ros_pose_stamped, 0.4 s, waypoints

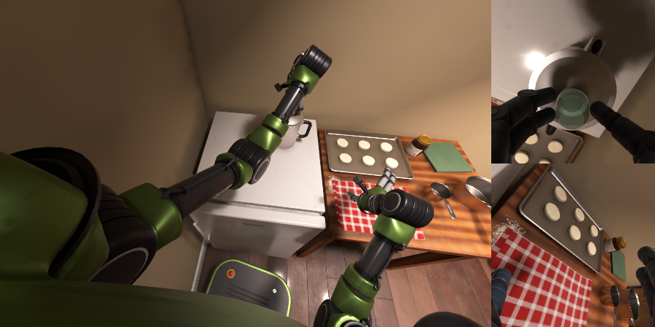R 541 -291 968, 84 -19 -51, 36 -51 78, 126, tips 0 -75 146, 12 74 147, -12 74 147. L 746 47 1050, 0 -1 -100, 86 52 0, 34, tips 0 26 145, 12 -25 147, -12 -25 146. Base. Camera 101 22 1577, 52 18 -83, 32 -95 0
right_pose: {position: {x: 0.5414, y: -0.2912, z: 0.9680}, orientation: {x: 0.780, y: 0.383, z: 0.387, w: 0.310}}
right_gripper: {position: 0.1261}
right_thumb: {thumb_x: 0.0000, thumb_y: -0.0749, thumb_z: 0.1456}
right_index: {index_x: 0.0115, index_y: 0.0737, index_z: 0.1467}
right_middle: {middle_x: -0.0115, middle_y: 0.0737, middle_z: 0.1467}
left_pose: {position: {x: 0.7460, y: 0.0474, z: 1.0497}, orientation: {x: 0.492, y: 0.871, z: -0.003, w: 0.001}}
left_gripper: {position: 0.0343}
left_thumb: {thumb_x: 0.0000, thumb_y: 0.0262, thumb_z: 0.1453}
left_index: {index_x: 0.0115, index_y: -0.0253, index_z: 0.1469}
left_middle: {middle_x: -0.0115, middle_y: -0.0251, middle_z: 0.1462}
base: {forward: 0.0000, left: 0.0000, turn_left: 0.000}

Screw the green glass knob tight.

right_pose: {position: {x: 0.5415, y: -0.2914, z: 0.9678}, orientation: {x: 0.780, y: 0.383, z: 0.387, w: 0.310}}
right_index: {index_x: 0.0115, index_y: 0.0736, index_z: 0.1468}
right_middle: {middle_x: -0.0115, middle_y: 0.0736, middle_z: 0.1468}
left_pose: {position: {x: 0.7464, y: 0.0475, z: 1.0505}, orientation: {x: 0.085, y: 0.996, z: 0.001, w: 0.000}}
left_gripper: {position: 0.0364}
left_thumb: {thumb_x: 0.0000, thumb_y: 0.0265, thumb_z: 0.1453}
left_index: {index_x: 0.0115, index_y: -0.0255, index_z: 0.1469}
left_middle: {middle_x: -0.0115, middle_y: -0.0252, middle_z: 0.1461}
base: {forward: -0.0002, left: -0.0001, turn_left: 0.000}
